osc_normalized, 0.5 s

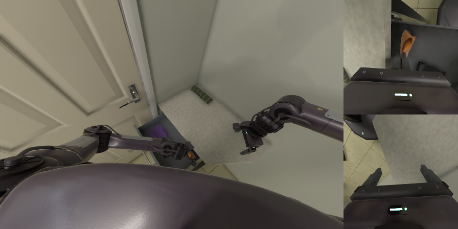R 379 -311 953, 0 0 -100, 100 9 0, 110. L 351 -68 765, 34 -33 -88, -62 62 -47, 3. Base. Head 9 57. Camera 124 8 1530, 53 8 -84, 15 -99 0

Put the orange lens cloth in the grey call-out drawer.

[0.000, 0.000, 0.000, 0.000, 0.000, 0.000, -1.00, -0.083, 0.087, -0.057, 0.041, 0.047, -0.001, 1.00, 0.000, 0.000, 0.000, 0.000, 0.000]
